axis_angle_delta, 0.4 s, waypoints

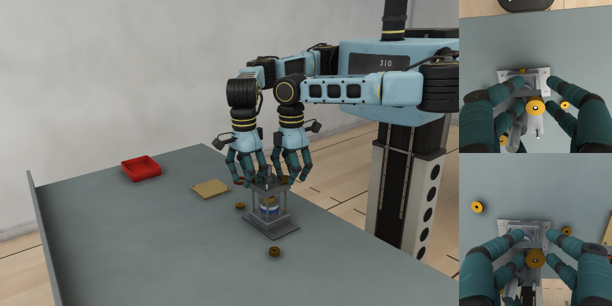R 570 -33 143, 0 0 -100, 4 -100 0, 26, tips 19 -21 131, 19 21 131, -19 21 131, -19 -21 131. L 474 29 143, 0 1 -100, 9 100 1, 26, tips 18 21 131, 19 -21 131, -19 -21 131, -19 21 131. Base. Camera 1025 622 530, -49 -79 -37, -83 55 -6

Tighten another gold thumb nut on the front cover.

right position: -0.2 -1.0 -0.1; rotation: 0.00 0.00 -1.00 31.8; gripper: 1.5; thumb: 0.0 0.7 -0.1; index: 0.0 -0.7 -0.2; middle: 0.0 -0.8 -0.2; ring: 0.0 0.9 -0.3
left position: 0.3 0.9 0.0; rotation: -0.01 0.00 -1.00 29.3; gripper: 1.0; thumb: 0.0 -0.9 -0.2; index: 0.0 1.1 -0.3; middle: 0.0 1.0 -0.3; ring: 0.0 -1.0 -0.3
base: 0.0 0.0 0.0
